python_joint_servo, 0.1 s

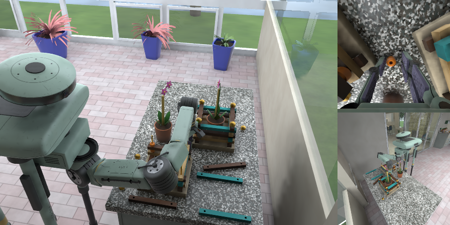R joints 22 110 -79 106 -68 95 118, 601 259 20, 0 0 -100, -51 -86 0, 37. Torso joints 611. Base. Camera 688 -748 967, -14 80 -59, 99 17 0
arm.servo_j([0.387, 1.912, -1.373, 1.858, -1.183, 1.658, 2.061])
arm.gripper.move(0.037)
torso.move(0.611)
base.move(0.000, 0.000, 0.000)

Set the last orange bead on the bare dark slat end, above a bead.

arm.servo_j([0.387, 1.914, -1.371, 1.857, -1.182, 1.659, 2.061])
arm.gripper.move(0.000)
